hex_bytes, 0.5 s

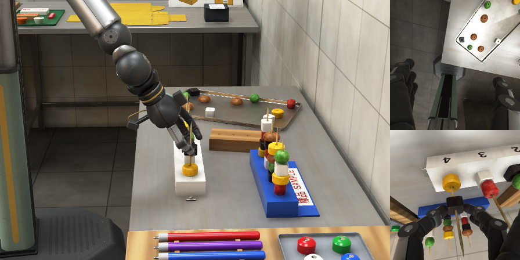R -10 602 1411, 53 84 12, -5 -11 99, 25, tips 0 -21 144, 23 106 126, 0 21 147, -23 33 146. L -41 312 2144, 0 100 0, 19 0 -98, 126, tips 0 76 145, 23 -74 147, 0 -74 147, -23 -74 147. Base. Camera 717, 0 37 93, 100 0 0

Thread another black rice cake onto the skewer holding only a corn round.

8C27DE936800800800EB6800800800800800800800800800800800800800800800800800800000800800800800800800800800800800800800800800800
